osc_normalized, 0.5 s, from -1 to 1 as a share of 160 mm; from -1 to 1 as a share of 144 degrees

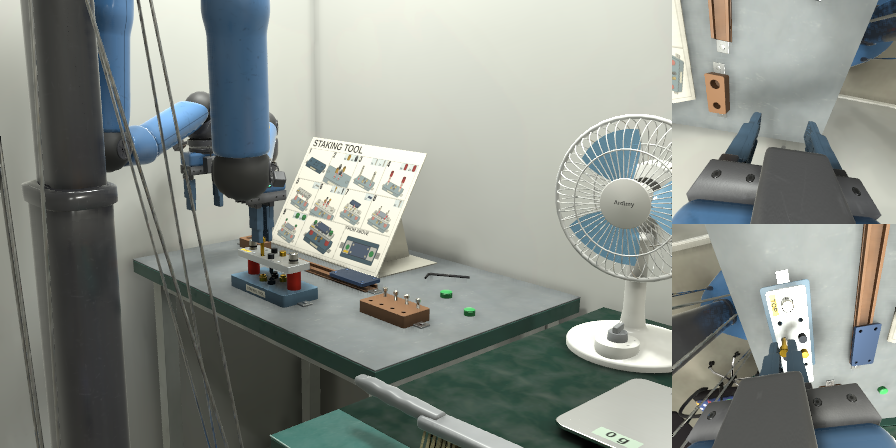R 289 38 121, 0 0 -100, 100 0 0, 12. L 324 321 142, 0 0 -100, -100 0 0, 63. Base. Camera -602 -1268 511, 62 75 -23, 77 -64 0

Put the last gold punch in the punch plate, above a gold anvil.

[0.001, -0.002, -0.075, 0.000, 0.000, 0.000, 0.99, 0.000, 0.000, 0.000, 0.000, 0.000, 0.000, -0.34, 0.000, 0.000, 0.000]
